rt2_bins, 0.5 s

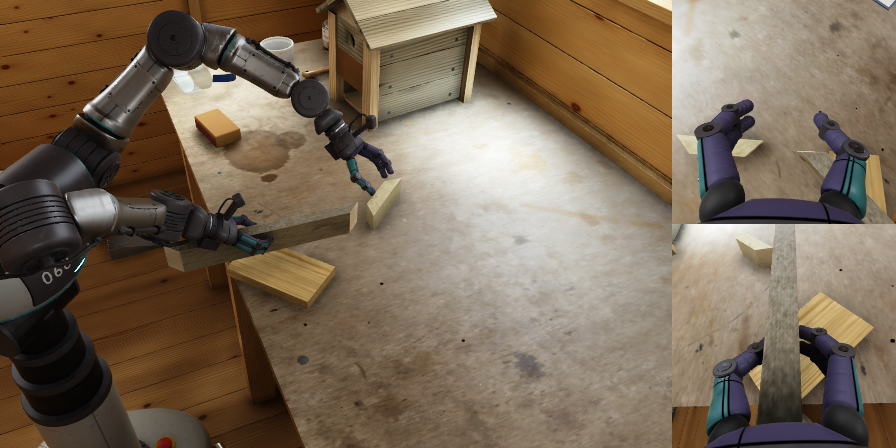R 311 224 78, 54 62 -57, 71 -70 -9, 16, tips 0 -13 94, 8 14 96, -8 14 96. L 457 364 135, 73 -10 -67, -8 -100 5, 49, tips 0 31 96, 8 -30 97, -8 -30 96. Camera 710 -410 735, -30 70 -65, 92 38 -1

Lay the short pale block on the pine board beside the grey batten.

0 128 128 128 128 128 128 251 128 128 128 128 128 128 128 128 128 127 149 119 127 145 199 103 128 128 128 128 128 128 128 128 128
